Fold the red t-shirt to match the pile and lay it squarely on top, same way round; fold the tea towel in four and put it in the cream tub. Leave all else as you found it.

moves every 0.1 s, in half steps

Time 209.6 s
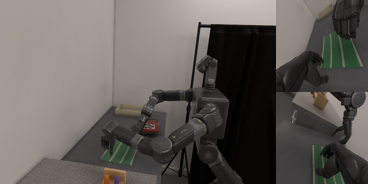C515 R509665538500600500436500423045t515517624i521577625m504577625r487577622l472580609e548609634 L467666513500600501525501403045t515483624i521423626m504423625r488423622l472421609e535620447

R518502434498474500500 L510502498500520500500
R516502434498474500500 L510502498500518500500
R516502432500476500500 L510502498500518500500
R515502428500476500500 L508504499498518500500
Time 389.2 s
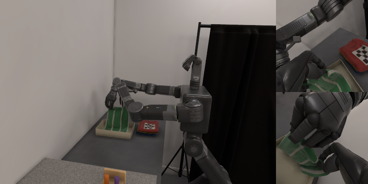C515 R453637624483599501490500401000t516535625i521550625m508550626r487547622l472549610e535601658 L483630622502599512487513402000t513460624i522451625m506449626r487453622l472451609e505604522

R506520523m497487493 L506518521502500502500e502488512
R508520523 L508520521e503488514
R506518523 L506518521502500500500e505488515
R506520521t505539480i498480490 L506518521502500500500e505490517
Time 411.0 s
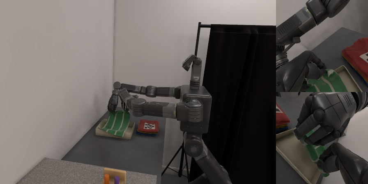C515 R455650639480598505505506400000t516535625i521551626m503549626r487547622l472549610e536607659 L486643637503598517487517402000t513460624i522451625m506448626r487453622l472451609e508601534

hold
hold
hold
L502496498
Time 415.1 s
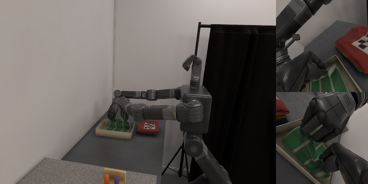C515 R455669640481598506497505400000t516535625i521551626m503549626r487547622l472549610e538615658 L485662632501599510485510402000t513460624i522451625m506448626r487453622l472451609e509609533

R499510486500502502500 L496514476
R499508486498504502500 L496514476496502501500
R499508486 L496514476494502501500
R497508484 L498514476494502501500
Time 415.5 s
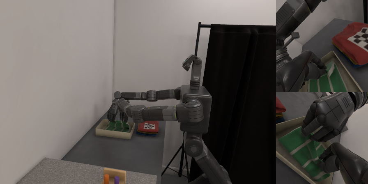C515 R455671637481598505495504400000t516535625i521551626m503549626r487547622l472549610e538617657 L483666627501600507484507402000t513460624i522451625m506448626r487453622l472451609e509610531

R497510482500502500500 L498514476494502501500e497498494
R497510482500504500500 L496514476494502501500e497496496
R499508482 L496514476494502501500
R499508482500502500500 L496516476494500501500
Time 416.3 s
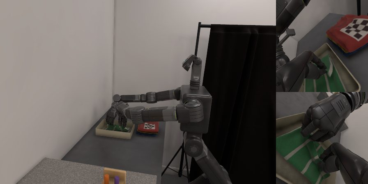C515 R453676631481598504491503400000t516536625i521552626m503549626r487547622l472549610e537620654 L481673618500600498481498402000t513460624i522451625m506448626r487453622l472451609e508611527

R499512484498502500500 L498518480492502501500
R497512484498504500500 L498518480492502501500
R497512484 L498518480492502501500
R497512484498502502500 L498518480492502501500
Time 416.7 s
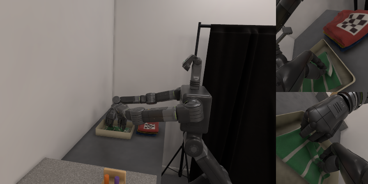C515 R452679628482598503489501401000t516536625i521552626m503549626r487547622l472549610e536621652 L480678614499600493480493402000t513460624i522451625m506448626r487453622l472451609e508613527

R497510484498502502500 L499516482494502503500
R497508486 L499514486494502503500
R500506490500502500500 L498510488
R501504494 L500506492496500501500
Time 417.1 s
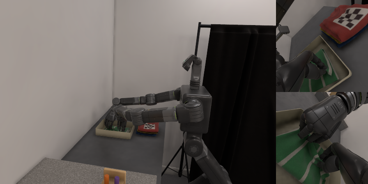C515 R451682625481598503487500401000t516536625i521552626m503549626r487547622l472549610e536623650 L479681612497599489479488403000t513460624i522451625m506448626r487453622l472451609e508613527

R501500496 L501502494498500500500
hold
hold
R501498496498502500500t504538481r500501500l500501500 Lt507464481
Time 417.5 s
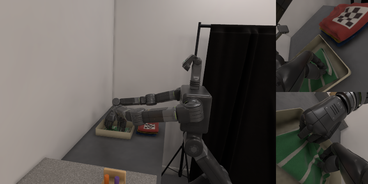C515 R451682625481598503487500401000t516536625i521552626m503549626r487547622l472549610e536623650 L479682611497599488478488403000t513460624i522451625m506448626r487453622l472451609e509614528

Rt502526489i499489495m501498497r499508501l499506501 L501498496t505475488i497512494m498505496r500495500l499496501
R501498494t500500498i501511501m500516500r499519502l497519502 Lt503496497i499496500m498493499r500490500l499489501
Rt499481500i501522500m500526500r500527501l499525500 L503498495t503512500i500485501m498490499r499479502l500483500
R500498492t499476500i500521499m501522500r500520500l502523499 Lt504516501i502483500m500487500r500485500
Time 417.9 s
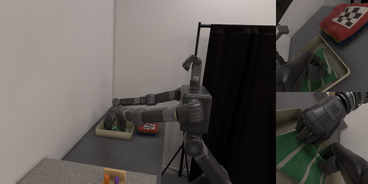C515 R451683624481598502486499401024t515528624i521566626m503568626r487569623l470570611e536623650 L479682611497599488478488403008t514464623i521441626m504440625r487438623l471438610e508614527

R501498494498500500500i500517498m502515499r501509498 L501498496498500500500t503517501i501484499m500489500r500490499l501493499
R502498491498502500500t500492500i500508499m501507499r501506498l502507499 Lt500507500i500494499m500494500l501495499
Rt500499500m500503500 Lt500501500
R501498494r500504500 Li500502500l500497500
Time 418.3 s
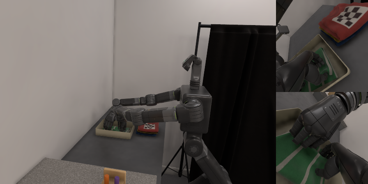C515 R451683623481598501485498401047t515515624i521578625m504578625r488577621l473580609e536624650 L479682611497599487478487403028t515475624i521432625m504432625r487432622l473431609e508614528

hold
R500496492498500500500 L503498495
R501496494498502500500
R501498494 L501498496
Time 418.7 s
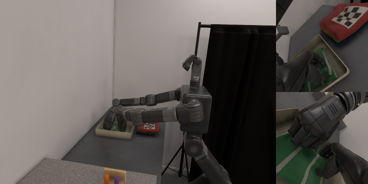C515 R450683622481598500485497401047t515516624i521578625m504578625r487578622l473580609e536624649 L479682610497599487478487403026t515474624i521433625m504432625r487432622l472430609e508614527

R501498494
R503498493498500500500 L501498496498500500500
R503498493
hold
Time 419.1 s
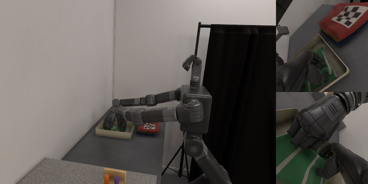C515 R450683621481598499484496401047t515516624i521578625m504578625r487578622l473580609e536624649 L479682610497599486478486403026t515474624i521433625m504432625r487432622l472430609e508613527

hold
hold
R502492498 L504492497
R501486496 L504486497502500500500
R501480496 L501478496
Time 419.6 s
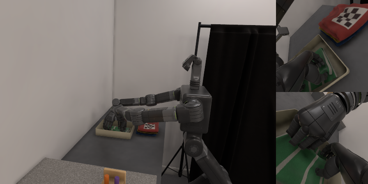C515 R450682621481598499484496401047t515516624i521578625m504578625r487578622l473580609e536624649 L479681610497599487478486403026t515474624i521433625m504432625r487432622l472430609e508613527

R503476495e500486510 L501472496502500500500
R503474495 L503470495502500500500
R501472496 L504470497
R501474494 L504470497502500500500e495482493
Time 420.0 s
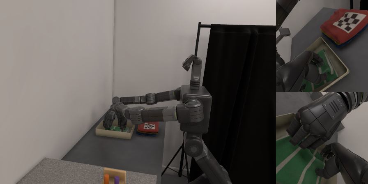C515 R450677621481598499485496401047t515516624i521578625m504578625r487578622l473580609e536621651 L480676610497599487478487403026t515474624i521433625m504432625r487432622l472430609e507610525

R501474494 L502470498504500499500e494480491
R503478495 L501474496
R503480495 L501478496502500500500
R501484496 L504482497
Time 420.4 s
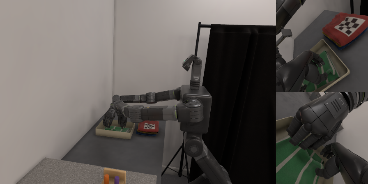C515 R450673620481598499485496401047t515516624i521578625m504578625r487578622l473580609e536620653 L480670609498599489478489403026t515474624i521433625m504432625r487432622l472430609e505607523

R502488498 L504486497
R502492498
hold
hold
hold
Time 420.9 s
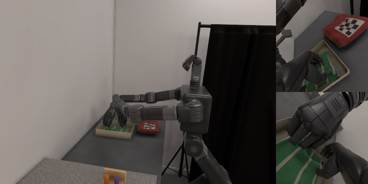C515 R450672620481598499485496401047t515516624i521578625m504578625r487578622l473580609e536619653 L480669609498599489478489403026t515474624i521433625m504432625r487432622l472430609e505606522

L502486491502498500500
L503474483504496499500
L503462471506492499500
L505456462508490499500
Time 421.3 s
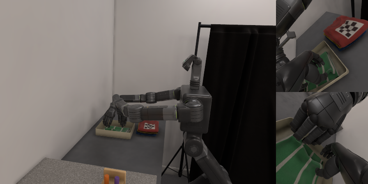C515 R450672620481598499485496401047t515516624i521578625m504578625r487578622l473580609e536619653 L480665607498600491481491402026t515474624i521433625m504432625r487432622l472430609e504604517

L506458456510488498500
L506468456510488498500
L503476453508486499500
L503480451506484499500e496484438
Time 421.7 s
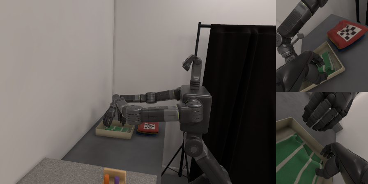C515 R450672620481598499485496401047t515516624i521578625m504578625r487578622l473580609e536619653 L481658598499600498490498401026t515474624i521433625m504432625r487432622l472430609e502602502

L505484448506484499500
L505486448506484501500
L504488444506484501500
L503488442506484499500
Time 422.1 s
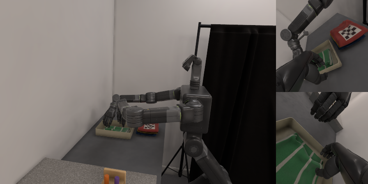C515 R450672620481598499485496401047t515516624i521578625m504578625r487578622l473580609e536620653 L482655588499600502502502400026t515474624i521433625m504432625r487432622l472430609e503599488

L503490438506484499500
L503492438506484499500e516492434
L501494443506486499500e517492440
L501496451504488499500
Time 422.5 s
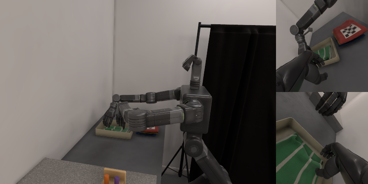C515 R450672620481598499485496401047t515516624i521578625m504578625r487578622l473580609e536619653 L482654576499600507513507401026t515474624i521433625m504432625r487432622l472430609e506598474

L501498461502492500500
L503498473502494500500
L501498486
hold
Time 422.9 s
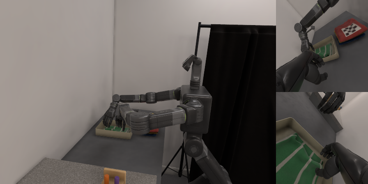C515 R450672620481598499485496401047t515516624i521578625m504578625r487578622l473580609e536620653 L482654570499600508518509402026t515474624i521433625m504432625r487432622l472430609e509598468

hold
hold
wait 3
L502498502
hold
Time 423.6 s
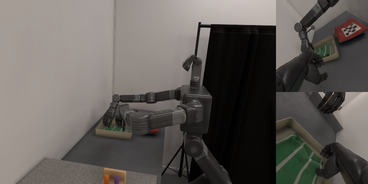C515 R450672620481598499485496401047t515516624i521578625m504578625r487578622l473580609e536620653 L482654570499600508518508402026t515474624i521433625m504432625r487432622l472430609e509598468

hold
hold
R508498499502502498500
R512498498503504495500
R515498495505504493500
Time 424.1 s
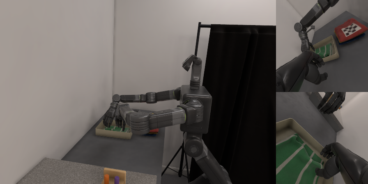C515 R451672620483598501483498401047t515516624i521578625m504578625r487578622l473580609e536620654 L482654570499600508518508402026t515474624i521433625m504432625r487432622l472430609e509598468

R519498494506504491500
R519496494506504489500
R516498497506504487500
R512500498506504489500
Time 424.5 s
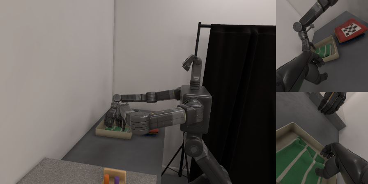C515 R455672619490599505480503402047t515516624i521578625m504578625r487578622l473580609e536619654 L482654570499600508518508402026t515474624i521433625m504432625r487432622l472430609e509598468

R512504498506504491500
R510508500506504491500
R510514500506504491500 L502498500
R509516502507504493500
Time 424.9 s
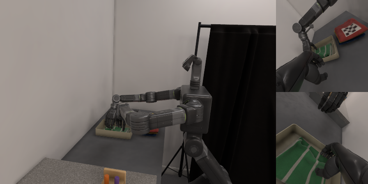C515 R457674619497599510478509403047t515516624i521578625m504578625r487578622l473580609e535618653 L482654570499600508518508402026t515474624i521433625m504432625r487432622l472430609e509598468

R507518505507504493500
R505514507505502495500
R505512507
R506510511
